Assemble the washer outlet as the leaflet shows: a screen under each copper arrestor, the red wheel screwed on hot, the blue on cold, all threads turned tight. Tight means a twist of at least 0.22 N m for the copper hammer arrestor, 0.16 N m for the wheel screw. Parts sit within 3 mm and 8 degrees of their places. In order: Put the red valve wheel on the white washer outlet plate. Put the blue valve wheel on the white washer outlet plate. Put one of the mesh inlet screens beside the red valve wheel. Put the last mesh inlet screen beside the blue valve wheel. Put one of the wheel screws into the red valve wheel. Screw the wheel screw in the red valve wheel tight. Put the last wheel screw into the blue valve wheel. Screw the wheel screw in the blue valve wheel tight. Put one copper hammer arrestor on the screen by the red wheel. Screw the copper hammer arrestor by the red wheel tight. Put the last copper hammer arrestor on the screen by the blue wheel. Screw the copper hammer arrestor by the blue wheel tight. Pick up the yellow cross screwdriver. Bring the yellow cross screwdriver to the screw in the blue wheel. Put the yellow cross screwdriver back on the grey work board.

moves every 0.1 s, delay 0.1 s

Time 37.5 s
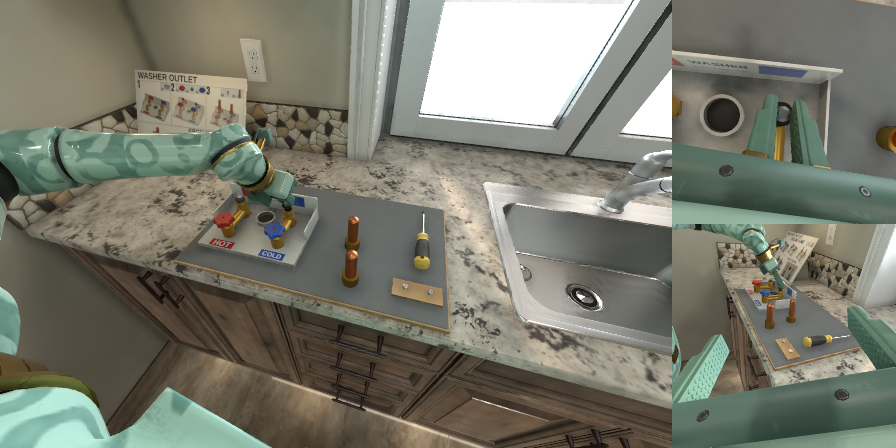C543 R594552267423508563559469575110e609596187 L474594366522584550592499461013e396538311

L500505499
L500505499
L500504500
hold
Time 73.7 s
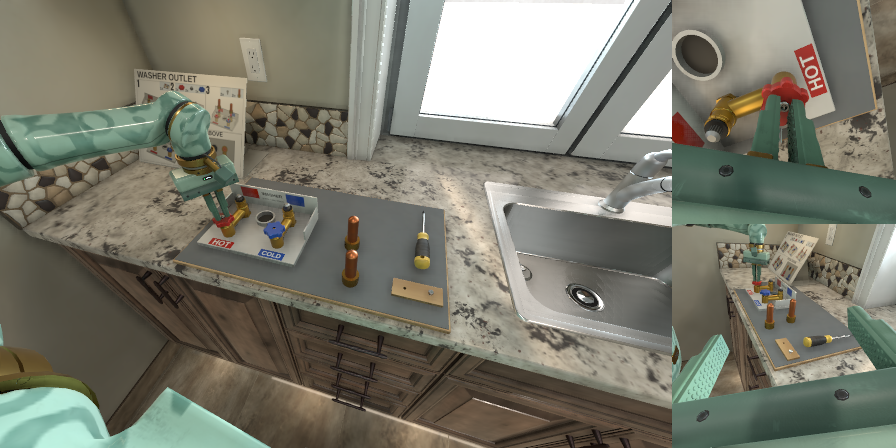C543 R594551266423508563559469575110e609596187 L437597356500600499418500443009e389534303

L500499500500521500500
L500499500500521500500
L500499500500520500500
L500499500500520500500
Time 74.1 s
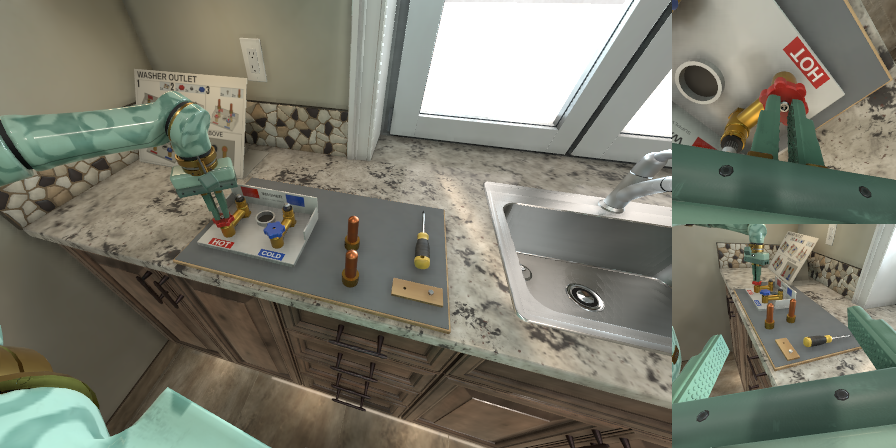C543 R594551266423508563559469575110e609596187 L437597356500600500405500470009e389534303

L500499500500519500500
L500499500500513500500
hold
hold
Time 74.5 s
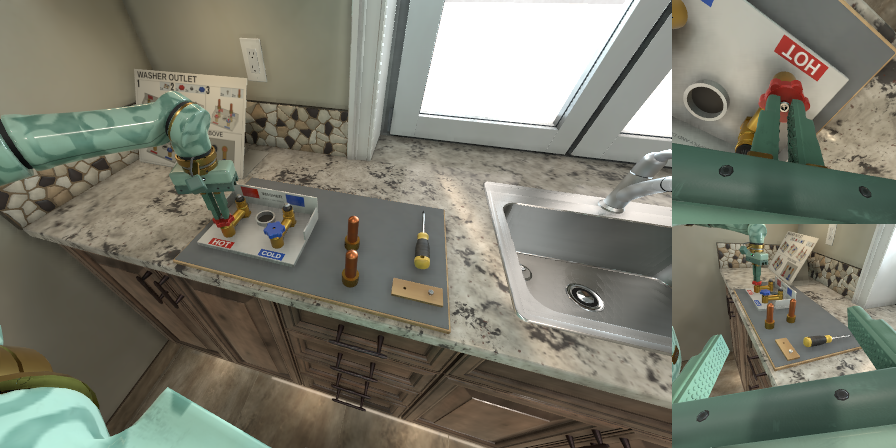C543 R594551266423508563559469575110e609596187 L437597356500600499400500492009e389534303

hold
L500499500501500500517
hold
hold
hold
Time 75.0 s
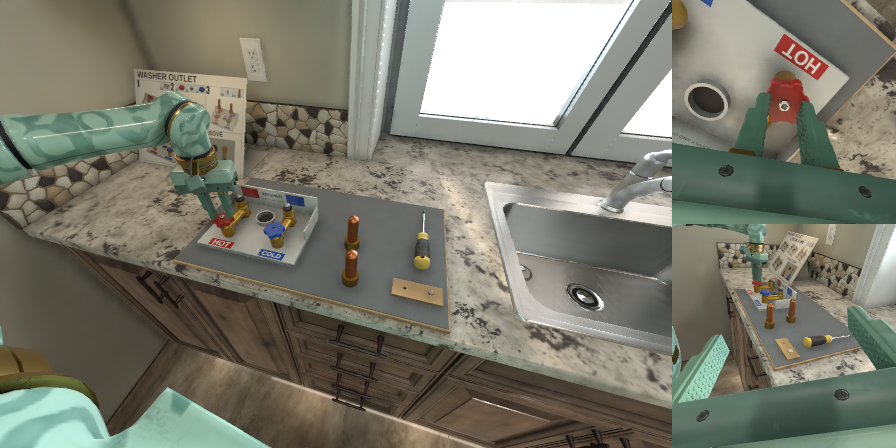C543 R594551266423508563559469575110e609596187 L437597356500600500400500492026e389534303

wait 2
L500497499
L500490499
L504482498500497500500
L513476495500494500500
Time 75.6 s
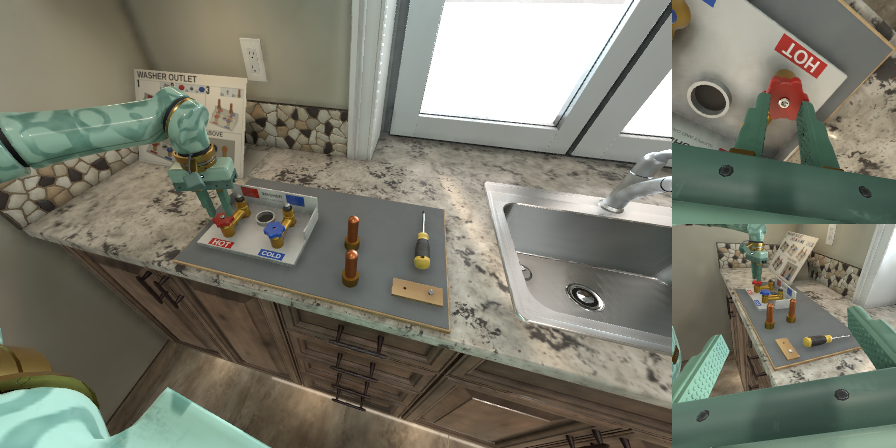C543 R594551266423508563559469575110e609596187 L437594356500600500400500492026e388534303

L527477490499489500500
L542483485499484500500
L552489481500480500500
L556494479500477500500e526491521
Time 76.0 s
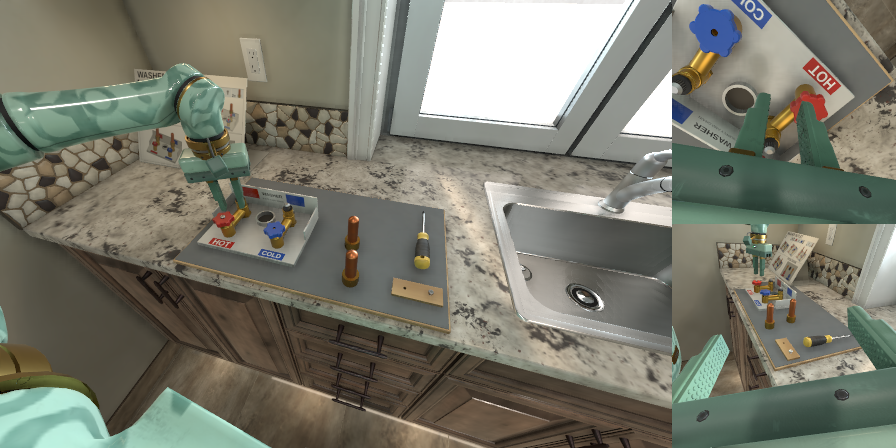C543 R594551266423508563559469575110e609596187 L450586352500600500404500474026e392531306

L556497478500474499500e529492522
L557498479500472499500
L556499479499471499500
L557499479499470499500
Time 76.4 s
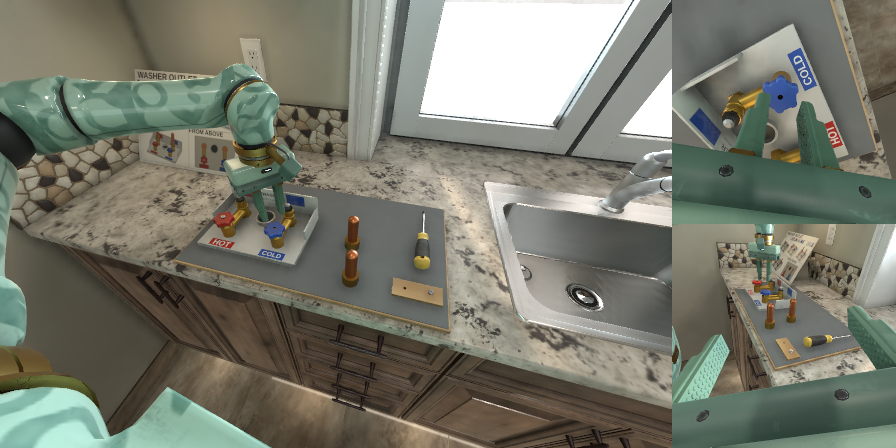C543 R594551267423508563559469575110e609596187 L473585343499600500420499440026e404528316

L557499478500469499500
L557499478500468499500
L557499479500467499500
L557499479500468499500
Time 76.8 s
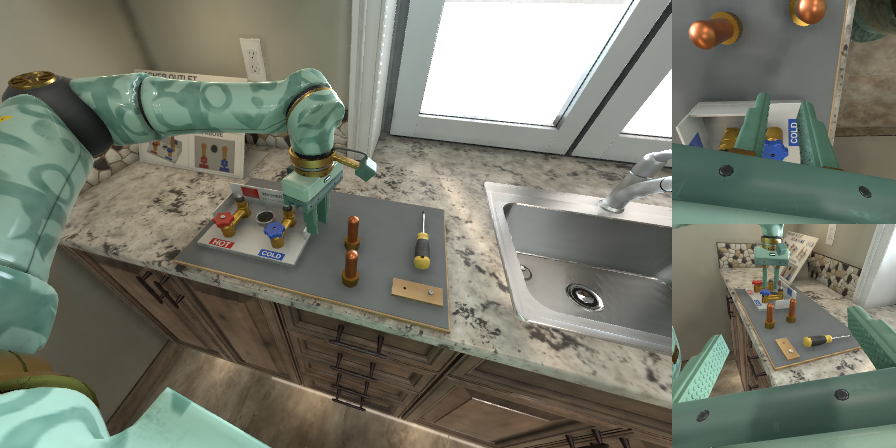C543 R594551267423508563559469575110e609596187 L496584334499600500454499411026e423528324

L556498479500468499500
L556498478500469499500
L556499479500470499500
L557500479500471499500
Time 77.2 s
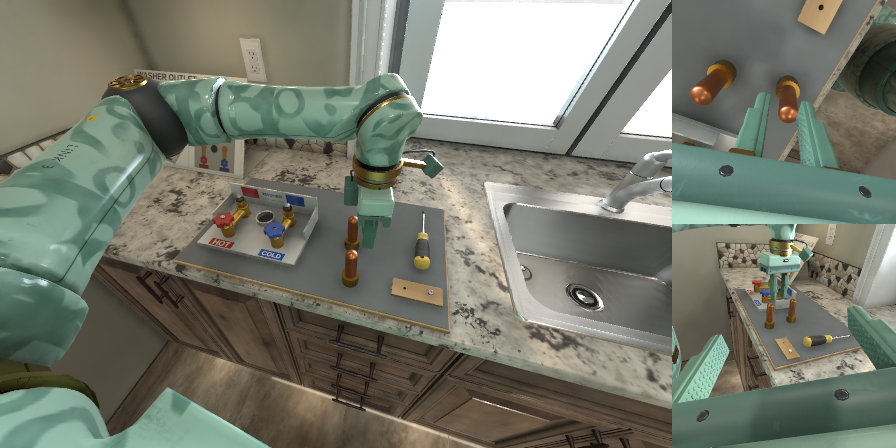C543 R594551267423508563559469575110e609596187 L520584325499600500497500400026e445530328

L556504480500473499500
L554511480500474499500
L546521482500477499500
L535531487500481499500
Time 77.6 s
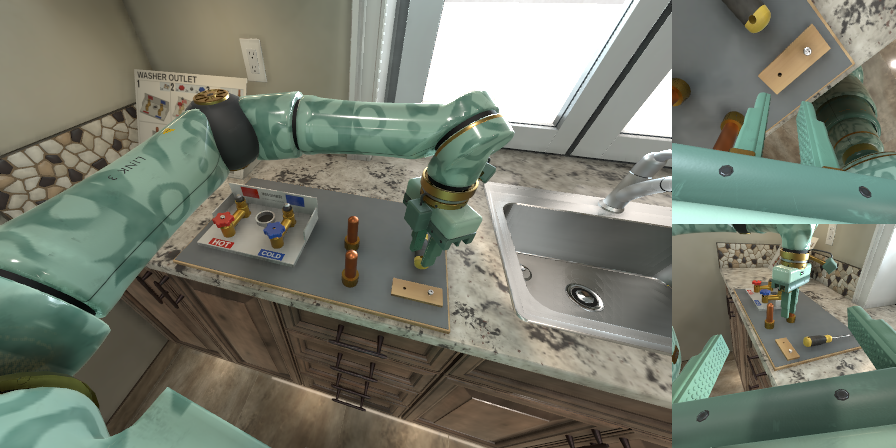C543 R594551267423508563559469575110e609596187 L542587317499600500535500406026e468533326

L521536493500486499500e521529492
L510534498500491499500e510527495
L503525500501495499500e502519498
L500512500
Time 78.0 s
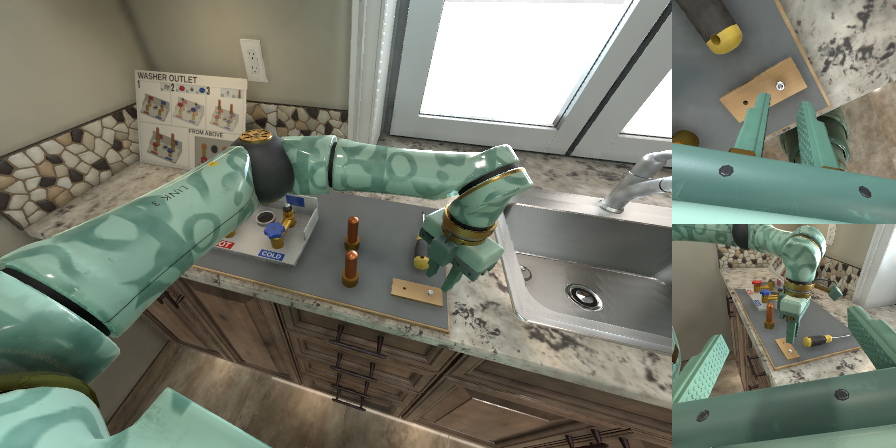C543 R594552267423508563559469575110e609596187 L550601314500600499551499414026e478543322

hold
L499499500500500500500
hold
L499505501
L498515502
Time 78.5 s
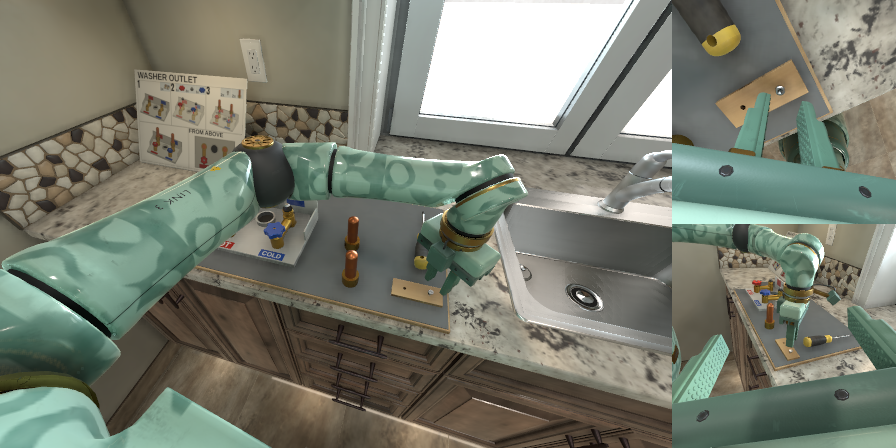C543 R594552267423508563559469575110e609596187 L550602314500600500552500415026e478545322

L498521502
L498520502
L499514501
L500506500500500500500
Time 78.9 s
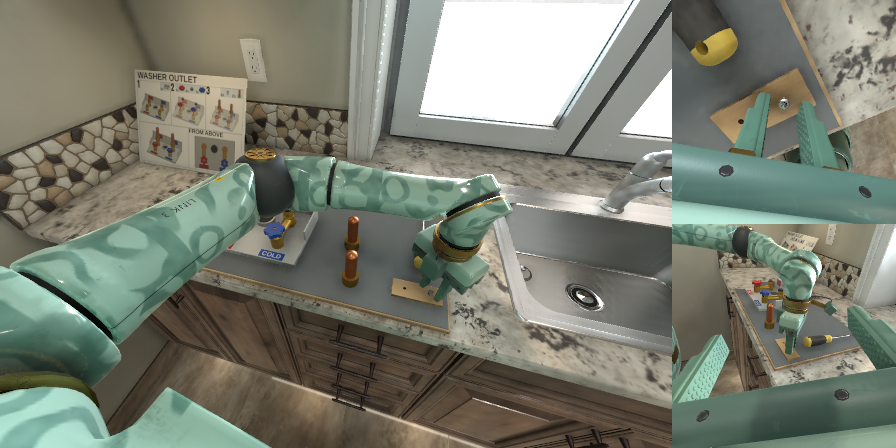C543 R594552267423508563559469575110e609596187 L549610315500600500552500415026e477550322

hold
hold
hold
L499500500500500500474
hold
